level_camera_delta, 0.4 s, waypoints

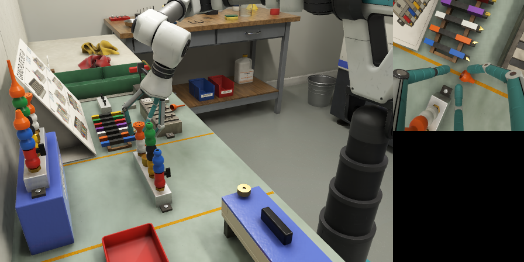R -168 457 855, -37 92 11, 90 33 28, 35, tips 0 -24 200, 21 12 199, -21 12 199. Base. Camera 510, -1 47 88, 100 1 0

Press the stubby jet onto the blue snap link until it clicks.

R499529500500501500501t500499499i500500500m500500500
